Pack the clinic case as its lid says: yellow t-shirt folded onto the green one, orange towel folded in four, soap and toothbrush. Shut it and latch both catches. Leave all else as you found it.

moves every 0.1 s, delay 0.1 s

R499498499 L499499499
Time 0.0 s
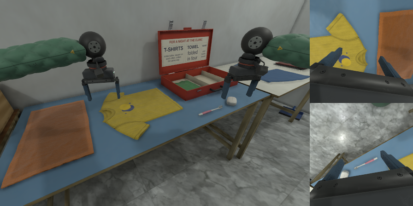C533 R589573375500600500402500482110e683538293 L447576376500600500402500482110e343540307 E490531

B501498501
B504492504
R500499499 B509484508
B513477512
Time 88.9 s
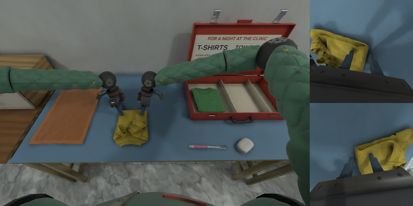C551 R483666366476595478506479402045e611567356 L456666365523595479504521598044e341568318 E500550

R501505498 L501504499
R500503499 L500504498
R500502500 L500503498
R501501499 L501501499
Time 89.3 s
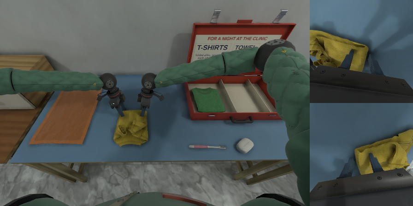C551 R483669366476595478506479402045e611568356 L456669365524595479504521598044e341569318 E500550

hold
hold
hold
R500499499 L500499499
R500500499 L501500499
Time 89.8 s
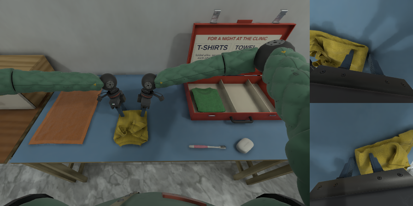C551 R483669366476595478506479402045e611568356 L456669365523595479504521598044e341569318 E500550

R500501499 L501501498
R501501499 L501501498
R501501498 L501501499
R500501498 L502501499
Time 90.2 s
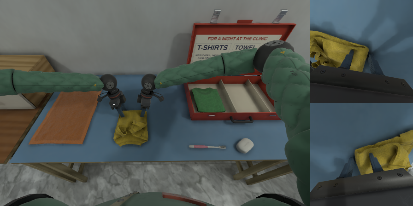C551 R483670366476595478506479402045e611569356 L456670365523595479504521598044e342570318 E500550

R500502498 L502501498
R500502498500500500496 L502501498500500500497
R500501498
R500501497499500500491 L501500497500501499495
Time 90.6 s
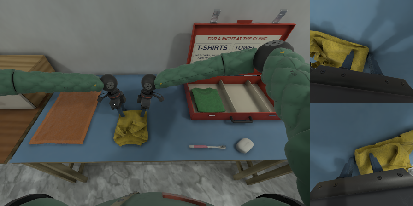C551 R483670366477595479506480402044e610569356 L456670365523595479504521598041e342570319 E500550

R500501496 L501500497
R500500496500500500496 L501500496500500500495
R501500495
R501500495500499500495 L501499496500500500495
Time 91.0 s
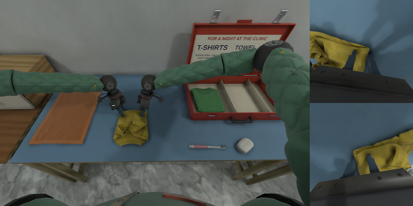C551 R483670365477595478505479402032e610569356 L456670364524595479505520598031e341570318 E500550

L501499496
R500500497500500500495 L501500496500500500496
R500500496
R501500496500500500494 L501500497500500500494
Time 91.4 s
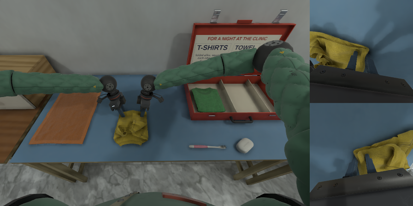C551 R483670364477595478506479402024e610569356 L456670363524595479505520598023e341570318 E500550

R501500497 L501500497
R501501497500500500495 L501500497500500500495
R501501496 L501500497
R501501496500500500493 L501501496500500501493
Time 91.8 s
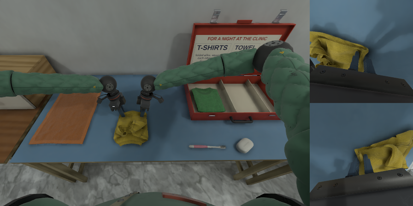C551 R483670363477595478506479403014e610569356 L456670363524595479505521598014e341570317 E500550

R501501495500500500493 L501501495500500501493
R501501494500500500495 L501500495500500500495
R501500495500500500495 L500500495500500500495
hold
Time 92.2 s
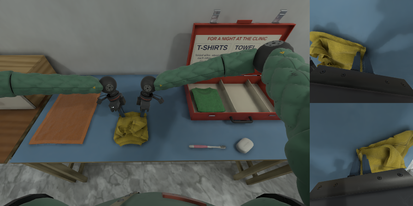C551 R483670361477595477506478403007e611569356 L456670361524595479504521598008e340570317 E500550

hold
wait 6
R501499498501500500500 L501499498
R501497497 L501496497
R501494496501500500500 L501493496501500500500
